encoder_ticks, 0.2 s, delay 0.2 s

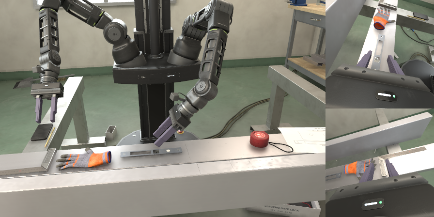R joints 94 29 54 124 -31 -8 151, 511 -462 770, 75 -1 -67, -1 -100 -1, 41. L joints 0 62 1 83 37 40 62, 572 -43 685, 0 -69 -72, -100 0 0, 55. Torso joints 455. Camera 1481 -96 1253, -90 7 -44, 10 99 -3
3114,2384,2661,3454,1697,1958,3762,41,2043,2750,2063,2997,2465,2504,2749,55,455

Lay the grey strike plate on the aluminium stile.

3113,2383,2660,3453,1697,1958,3762,41,2093,2614,2057,3078,2454,2587,2733,55,455
